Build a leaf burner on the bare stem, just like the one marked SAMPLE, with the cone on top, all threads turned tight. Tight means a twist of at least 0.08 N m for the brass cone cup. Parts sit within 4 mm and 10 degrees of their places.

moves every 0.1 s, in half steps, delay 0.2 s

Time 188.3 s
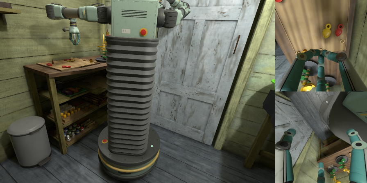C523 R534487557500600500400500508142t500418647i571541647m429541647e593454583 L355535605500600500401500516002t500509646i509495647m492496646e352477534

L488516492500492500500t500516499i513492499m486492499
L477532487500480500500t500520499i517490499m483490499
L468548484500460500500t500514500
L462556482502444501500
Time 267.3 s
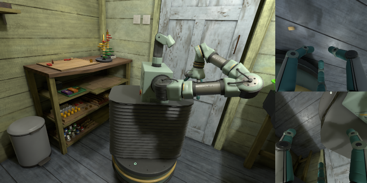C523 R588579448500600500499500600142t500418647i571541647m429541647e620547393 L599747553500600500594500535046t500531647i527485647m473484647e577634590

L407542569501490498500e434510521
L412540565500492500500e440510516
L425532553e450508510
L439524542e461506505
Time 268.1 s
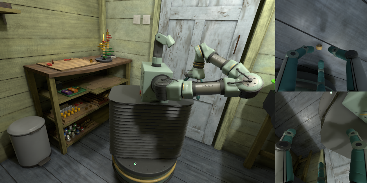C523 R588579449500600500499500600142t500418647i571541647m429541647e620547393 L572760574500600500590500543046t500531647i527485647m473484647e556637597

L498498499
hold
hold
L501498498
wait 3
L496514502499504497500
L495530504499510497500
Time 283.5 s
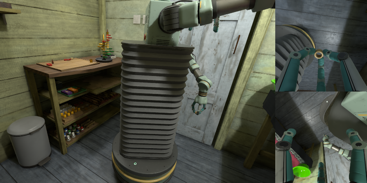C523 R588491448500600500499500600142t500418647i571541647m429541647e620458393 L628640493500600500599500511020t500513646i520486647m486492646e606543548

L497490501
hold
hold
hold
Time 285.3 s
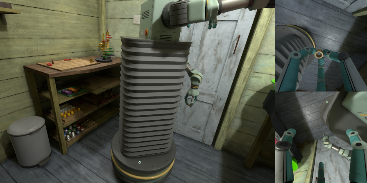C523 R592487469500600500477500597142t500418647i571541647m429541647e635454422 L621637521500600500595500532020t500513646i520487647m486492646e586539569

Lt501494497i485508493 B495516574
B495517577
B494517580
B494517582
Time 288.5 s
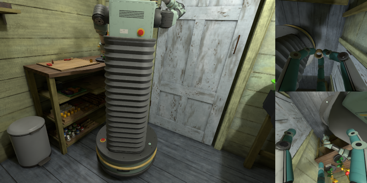C523 R528487563500600500400500505142t500418647i571541647m429541647e585454591 L486637606500600500496500600020t500513646i520486647m486492646e430539586

L495390497
L497366498
L495350497
L495340497
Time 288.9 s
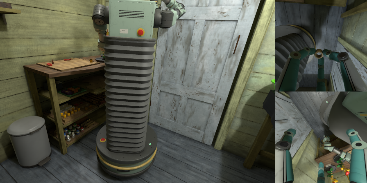C523 R528487563500600500400500505142t500418647i571541647m429541647e585454591 L486623606500600500496500600020t500513646i520486647m486492646e424532591

L493338496
L493338496
L493338496
L492338497
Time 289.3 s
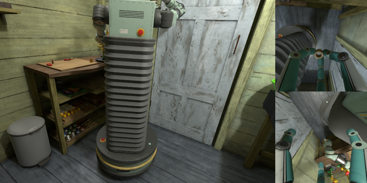C523 R528487563500600500400500505142t500418647i571541647m429541647e585454591 L485595606501600501496499600020t500513646i520486647m486492646e417515600

L488338497497498501500
L485338497499494502500
L483338496499490502500
L481338497499488502500
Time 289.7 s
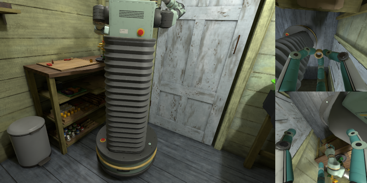C523 R528487563500600500400500505142t500418647i571541647m429541647e585454591 L483565605500600500495500600020t500513646i520486647m486492646e413497605

L478340497498488499500
L474340500498488499500
L469342504500488500500
L455348514499488502500
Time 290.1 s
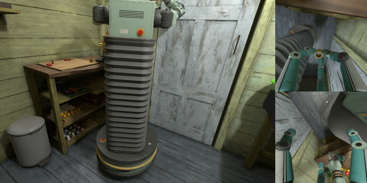C523 R528487563500600500400500505142t500418647i571541647m429541647e585454591 L480536605500600500488500599020t500513646i520486647m486492646e409477606

L437360523499488502500
L410384539499486502500
L388410554500486500500
L372442564500486500500
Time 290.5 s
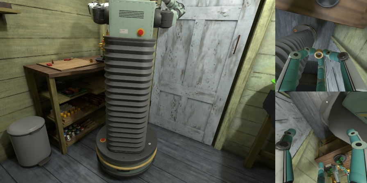C523 R528487563500600500400500505142t500418647i571541647m429541647e585454591 L473511607500600500482500598020t500513646i520486647m486492646e403458601

L365468572500488500500
L361488577499488502500
L363496578501488503500
L371500573501490503500
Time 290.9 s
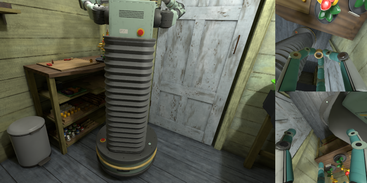C523 R528487563500600500400500505142t500418647i571541647m429541647e585454591 L453496618500600500473500596020t500513646i520486647m486492646e387450590

L382502567502492501500
L402502555
L422500542
L454498523
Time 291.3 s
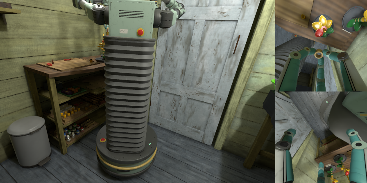C523 R527487563500600500400500505142t500418647i571541647m429541647e585454591 L425495634501600499466501594020t500513646i520486647m486492646e378450583

hold
L498496499
hold
hold
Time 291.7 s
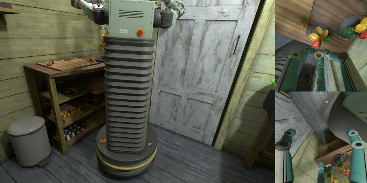C523 R527487563500600500400500505142t500418647i571541647m429541647e585454591 L414496640501600499465501594020t500513646i520486647m486492646e377450582

L504498498502500501500
hold
L504506498
L508520495
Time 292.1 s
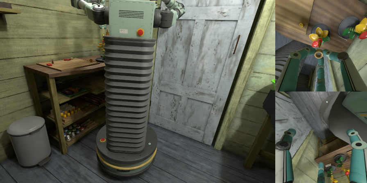C523 R527487563500600500400500505142t500418647i571541647m429541647e585454591 L415496640500600500465500594020t500513646i520486647m486492646e377450582

L508536495499500502500
L505544496
L504548498
L502550497
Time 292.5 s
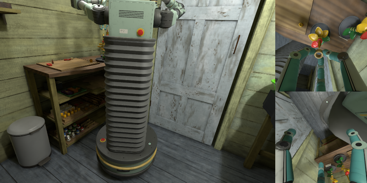C523 R527487563500600500400500505142t500418647i571541647m429541647e585454591 L415499640499600500465500594020t500513646i520486647m486492646e376452582

L502552497
L501552498
L501550498
L502548497
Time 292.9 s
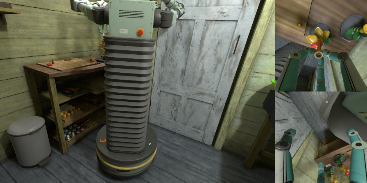C523 R527487563500600500400500505142t500418647i571541647m429541647e585454591 L416509640499600500465500594020t500513646i520486647m486492646e375458583

L502544497
L502536497
L501526498
L501516498
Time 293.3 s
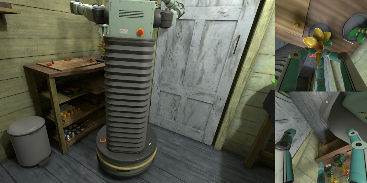C523 R527487563500600500400500505142t500418647i571541647m429541647e585454591 L416518639499600499465500594020t500513646i520486647m486492646e374463583

L502510497
hold
hold
hold
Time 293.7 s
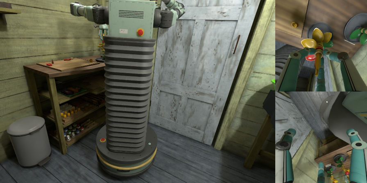C523 R527487563500600500400500505142t500418647i571541647m429541647e585454591 L416523640499600500465500594020t500513646i520486647m486492646e373466583

hold
hold
L502496497
hold
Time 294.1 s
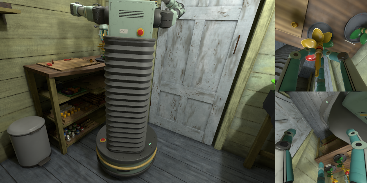C523 R527487563500600500400500505142t500418647i571541647m429541647e585454591 L416523639499600500465500594020t500513646i520486647m486492646e373466583

hold
Lt500497499i493505497m505500498
Lt500499500i499500500m500500501
Lt500501500i501499500m499499500
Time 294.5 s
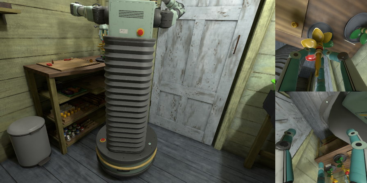C523 R527487563500600500400500505142t500418647i571541647m429541647e585454591 L416523639499600500465500594020t500513646i520486647m486492646e373466583

Lt500503500i502498500m498498500
Lt500504499i503498499m497498499
Lt500512500i507497500m493496500
Lt500515500i509496500m489494500
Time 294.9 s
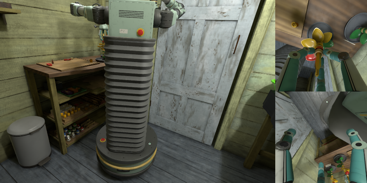C523 R527487563500600500400500505142t500418647i571541647m429541647e585454591 L416523639499600500465500594024t500516647i522485647m485490646e373466583

Li506499500
Li501501500
Li498503500
L502482497i497502500
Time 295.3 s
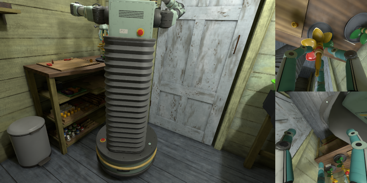C523 R527487563500600500400500505142t500418647i571541647m429541647e585454591 L416523639499600500465500594047t500530647i530482647m475485646e373466583

L502458497
L502430497
L502410497
L494404494
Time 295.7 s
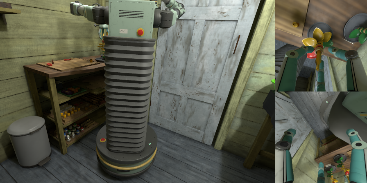C523 R527487563500600500400500505142t500418647i571541647m429541647e585454591 L416519639499600500465500594046t500531647i527484647m473484646e373464583

L479406489
L449424476500496500500
L415448466500490500500
L390476457500476500500
